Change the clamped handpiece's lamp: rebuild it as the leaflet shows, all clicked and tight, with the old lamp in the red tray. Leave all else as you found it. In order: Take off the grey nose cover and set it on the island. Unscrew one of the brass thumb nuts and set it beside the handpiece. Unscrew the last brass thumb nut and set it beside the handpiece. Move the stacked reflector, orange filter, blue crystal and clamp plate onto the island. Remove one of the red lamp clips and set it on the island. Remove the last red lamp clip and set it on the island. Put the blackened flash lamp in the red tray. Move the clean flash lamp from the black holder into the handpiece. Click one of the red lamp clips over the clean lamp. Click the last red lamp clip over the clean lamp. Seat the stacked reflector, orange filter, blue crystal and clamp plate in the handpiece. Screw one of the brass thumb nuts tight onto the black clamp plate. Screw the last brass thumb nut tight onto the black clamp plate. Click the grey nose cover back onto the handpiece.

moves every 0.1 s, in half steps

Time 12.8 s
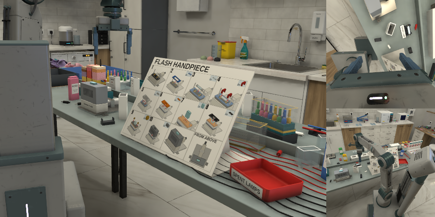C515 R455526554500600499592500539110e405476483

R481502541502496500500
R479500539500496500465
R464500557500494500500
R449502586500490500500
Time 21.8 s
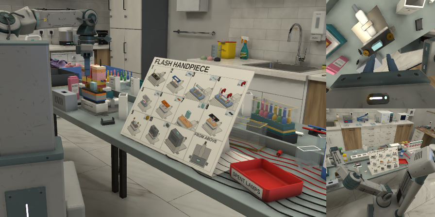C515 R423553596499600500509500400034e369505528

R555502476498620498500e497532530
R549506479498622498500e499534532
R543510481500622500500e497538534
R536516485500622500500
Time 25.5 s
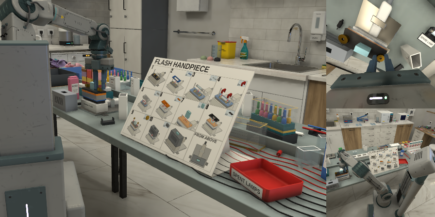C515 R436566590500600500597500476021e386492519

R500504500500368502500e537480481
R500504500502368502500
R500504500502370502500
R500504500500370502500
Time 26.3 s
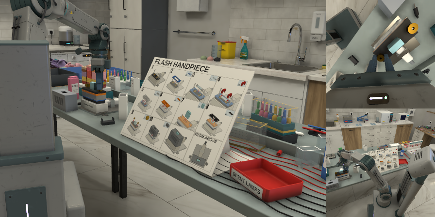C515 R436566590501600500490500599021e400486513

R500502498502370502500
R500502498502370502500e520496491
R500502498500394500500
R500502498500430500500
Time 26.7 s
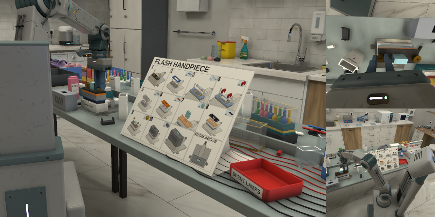C515 R436566590500600500422500563021e404485511

R500502498500458500500
R500504498500468500500e524496493
R500504498498470500500e548494487
R500504498498468500500e565494482
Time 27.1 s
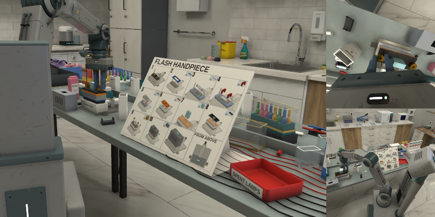C515 R436567590501600500410500544021e409484510

R500504498498468500500e573498482
R500504498500470500500e576502484
R500502498500472500500e572504484
R500502498500482502500
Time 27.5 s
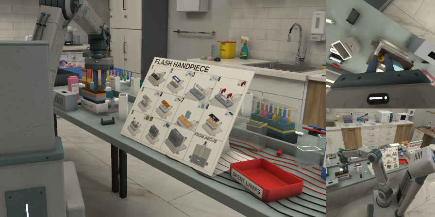C515 R436567590501600500403501525021e423484506

hold
hold
R500500500500500500500
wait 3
R500500500500500500511
hold
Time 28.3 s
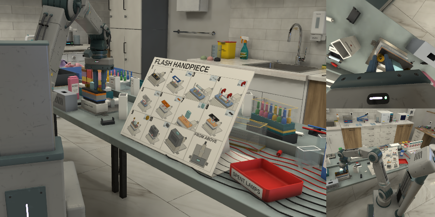C515 R436567590500600501403500524032e425484506

hold
hold
R500500500500504500500
R500500500500540500500
R500500498500586500500
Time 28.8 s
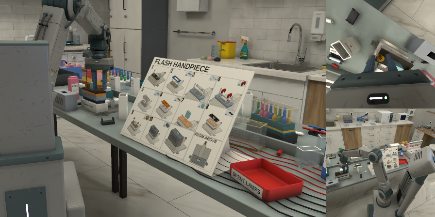C515 R436567590500600500404500526032e424484506

R500500498500618500500
R500500498498628500500
R500500500498630500500
R500500500500630498500
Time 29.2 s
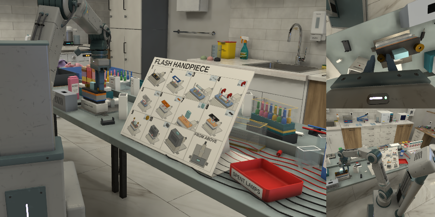C515 R436567590500600500463500593032e421484507

R500500500500628498500
R500500500500628500500
R500502502498628500500
R500500500498630500500
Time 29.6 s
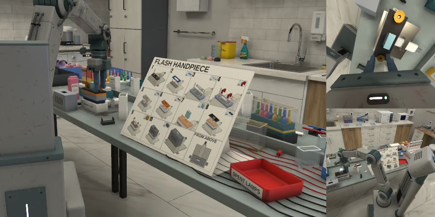C515 R436567590500600500549500587032e418483507

R498500500500630500500
R500500500500628498500
R500500500500628498500
R500500500498628500500
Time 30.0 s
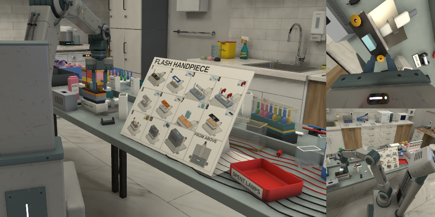C515 R436567590500600500599500516032e415483508

R500500500500630500500
R500500500500630500500
R500500500500628500500
R500500498498628500500
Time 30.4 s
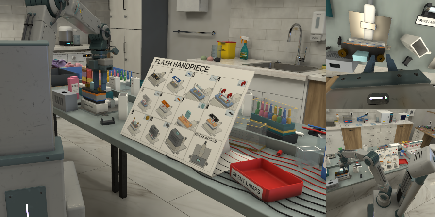C515 R436567590500600500574500433032e412484509

R500500500498630500500
R500500502500630500500
R500500500500628498500
R500500500500628498500
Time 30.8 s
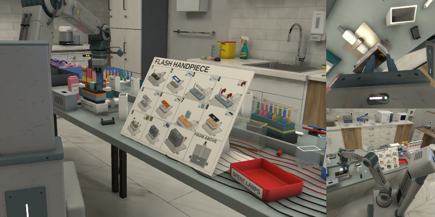C515 R436567590500600500493500400032e408484510

R500500500498628500500
R500500500500626500480
R500500500500590500500
hold
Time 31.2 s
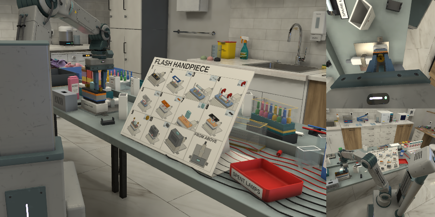C515 R436567590500600500423500436022e405484511

R500500500500508500500
R500500500500496500500
R500500500500460500500
R500500500500412500500
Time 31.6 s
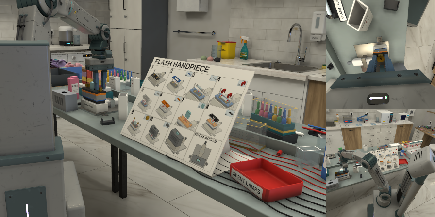C515 R436567590500600500427500432022e405484511

R500500500500380500500
R498500500502372500500
R498500500502372502500
R498500498500370502500
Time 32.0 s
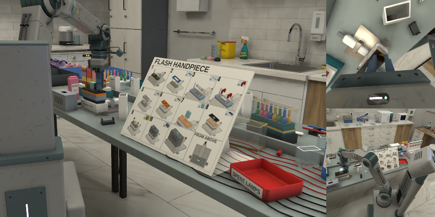C515 R436567590500600500492500400022e409484510

R498500498500370500500
R498500498500370500500
R500500498500372502500
R500500498500372502500
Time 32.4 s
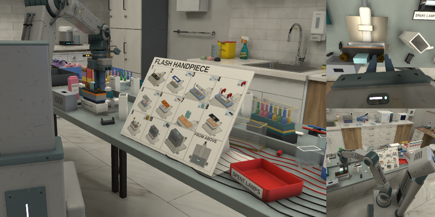C515 R436567590500600500580500441022e412484509

R500500498500372502500
R500500498500370502500
R500500498500370502500
R500500498500370502500
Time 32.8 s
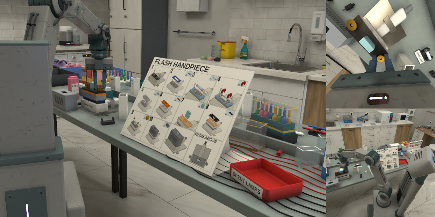C515 R436567590500600500597500526022e415484508

R500500498500372502500
R500500498500372502500
R500500498500372502500
R502500498500370500500
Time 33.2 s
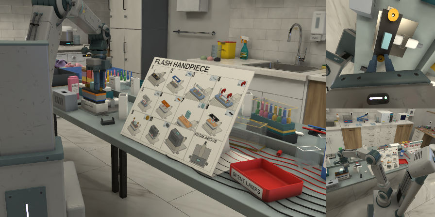C515 R436567590500600500540500592022e418483507

R502500498500370500500
R502498498500374500500e522502495
R502498498500412500500
R502500498500460500500
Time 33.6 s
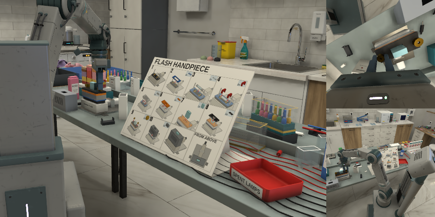C515 R436567590500600500461500592022e421484506

hold
hold
R500500500500500500500
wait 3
R502500500500500500510
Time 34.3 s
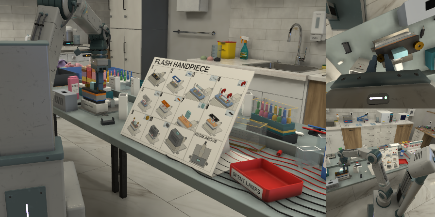C515 R436567590500600500457500590022e421484506

hold
hold
hold
R498500500500502500500
R500500500500532500500
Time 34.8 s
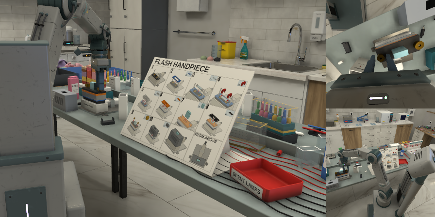C515 R436567590500600500457500590032e421484506

R500498500500580500500
R500498500500616500500
R500500500500628500500
R500500500498628500500
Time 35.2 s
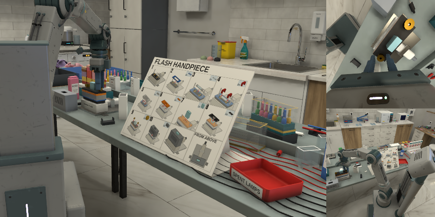C515 R436567590500600500524500597032e419484507

R500500498498628500500
R500500500498630498500
R500500500500630498500
R500500500500628500500
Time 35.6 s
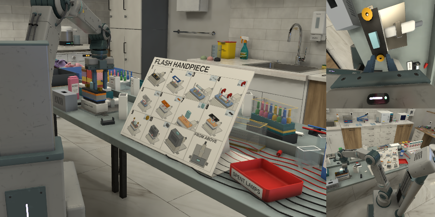C515 R436567590500600500591500541032e416484508

R500500500500628500500
R500500500498630500500
R498500500498630500500
R500500500500628498500
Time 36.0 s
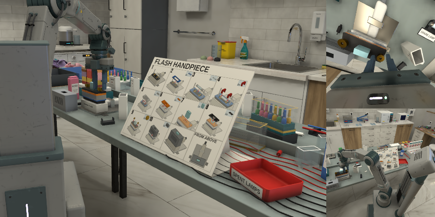C515 R436567590500600499589500454032e413484509

R500500500500628498500
R500500500500628500500
R500500500500630500500
R500500500500630500500
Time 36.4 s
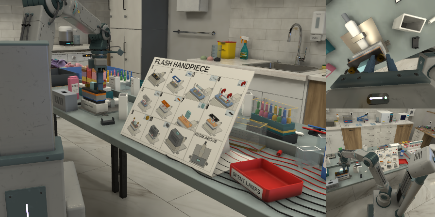C515 R436567590500600500531500405032e409484509

R500500500498628500500
R500500500498628500500
R500500500500628498500
R500500500500630498500
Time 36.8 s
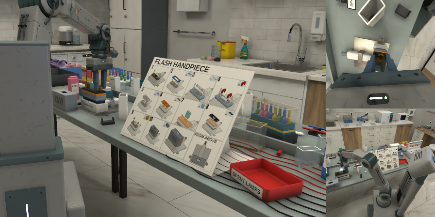C515 R436566590500600500436500423032e406484511

R500500500500628500480
R500500500500598500500
R500500500500550500500
hold
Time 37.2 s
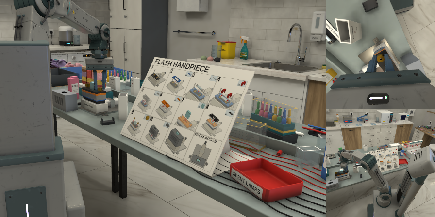C515 R436566590500600501402500479021e403485511

hold
R500500500500468500500
R500500500500420500500
R500500500500384500500
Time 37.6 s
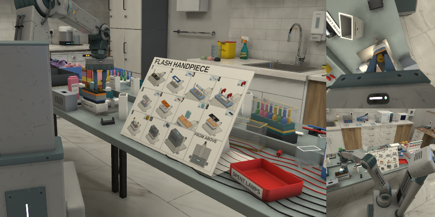C515 R436566590500600500410500457021e404485511

R500500500500372500500
R500500500500372500500
R500500500502372502500
R500500500502370502500
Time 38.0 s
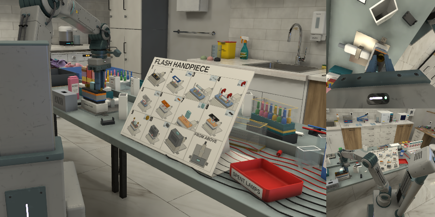C515 R436566590500600500476500403021e408484510

R500500498500370500500
R500500498500370500500
R500500498500372500500
R500500498500372502500
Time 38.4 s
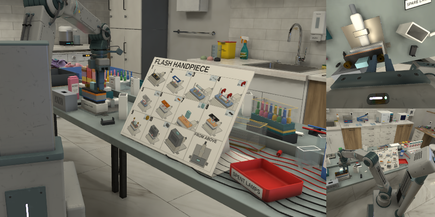C515 R436566590500600500553500415021e411484509

R500500498500372502500
R500500498500370502500
R500500498500370502500
R500500498500370502500
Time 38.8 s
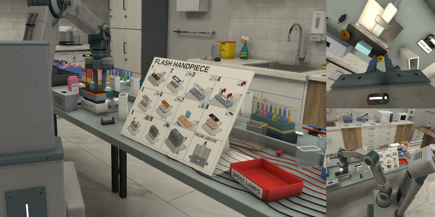C515 R436566590500600499600500499021e414484509

R500500498500372502500
R500500498500372502500
R500498498500372502500
R502498498500370502500
